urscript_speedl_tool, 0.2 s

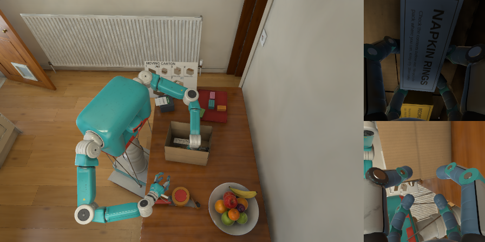R -86 1219 411, 42 34 84, -74 67 9, 44, tips 0 -29 124, 29 0 123, 0 28 123, -29 0 124. L 90 1349 620, -1 100 0, 66 1 -75, 50, tips 0 33 122, 39 0 122, 0 -31 122, -26 0 121. Base. Camera 2129, 1 83 56, 100 -1 0

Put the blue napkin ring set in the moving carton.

speedl(in_tool([0.000, 0.000, 0.000, 0.00, 0.00, 0.00]), a=5) # right
rq_move(167) # right
set_thumb([0.000, 0.000, 0.000]) # right
set_index([0.000, 0.000, 0.000]) # right
set_middle([0.000, 0.000, 0.000]) # right
set_ring([0.000, 0.000, 0.000]) # right
speedl(in_tool([0.000, 0.000, 0.000, 0.00, 0.00, 0.00]), a=5) # left
rq_move(146) # left
set_thumb([0.000, 0.023, 0.003]) # left
set_index([0.035, -0.003, 0.005]) # left
set_middle([-0.008, -0.025, 0.005]) # left
set_ring([-0.014, -0.003, 0.001]) # left
set_base([0.000, 0.000, 0.00])
